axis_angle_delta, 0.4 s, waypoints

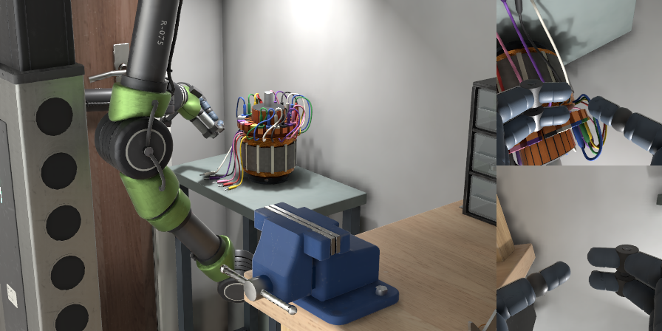R 390 -283 -1, 100 7 0, -7 100 1, 14, tips 0 -16 130, 12 15 131, -12 15 131. L 453 264 129, 79 1 -62, 33 84 43, 14, tips 0 16 129, 12 -15 130, -12 -15 130. Base. Camera -619 -1354 672, 55 77 -32, 81 -59 -1

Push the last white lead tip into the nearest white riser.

right position: 0.0 0.0 0.0; rotation: -0.49 0.87 -0.07 0.1; thumb: 0.0 0.0 0.0; index: 0.0 0.0 0.0; middle: 0.0 0.0 0.0
left position: -0.5 0.7 -2.7; rotation: 0.07 0.99 -0.11 31.1; gripper: 1.4; thumb: 0.0 0.1 0.0; index: 0.0 0.0 0.0; middle: 0.0 0.0 0.0
base: 0.0 0.0 0.0
